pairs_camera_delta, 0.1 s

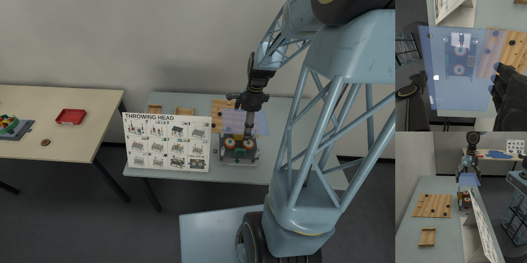R 212 -51 838, -1 62 79, 6 -78 62, 145, tips 0 -87 177, 30 81 179, 0 81 178, -30 81 179. Base. Camera 1714, 0 -62 -79

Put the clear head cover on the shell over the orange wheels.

position x=+4 y=+39 z=+45 rotation rx=-0.4 ry=+0.3 rz=-0.1 grip=-15 thumb thumb_x=+0 thumb_y=+21 thumb_z=+5 index index_x=+0 index_y=-12 index_z=+3 middle middle_x=+0 middle_y=-13 middle_z=+3 ring ring_x=+0 ring_y=-12 ring_z=+3 | base forward=+0 left=+0 turn_left=+0.0
